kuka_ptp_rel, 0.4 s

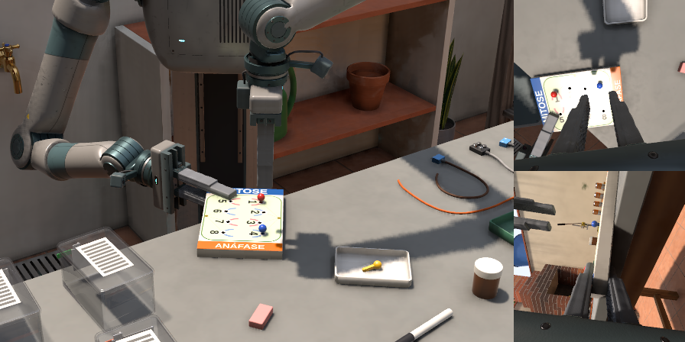R joints 0 25 -38 129 -142 22 -105, 469 46 809, 57 82 0, 0 0 -100, 18. L joints 119 25 -119 102 -66 71 -24, 591 114 932, 0 0 -100, 100 0 0, 30. Torso joints 596. Camera 1797 124 1607, -87 -2 -49, -3 100 1

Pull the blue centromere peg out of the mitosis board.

R: PTP_REL {A1 1.62, A2 -3.24, A3 3.85, A4 6.42, A5 -2.02, A6 10.31, A7 4.28}
R: GRIP(0.0)
L: PTP_REL {A1 0.03, A2 0.02, A3 0.00, A4 0.06, A5 -0.01, A6 -0.01, A7 0.04}
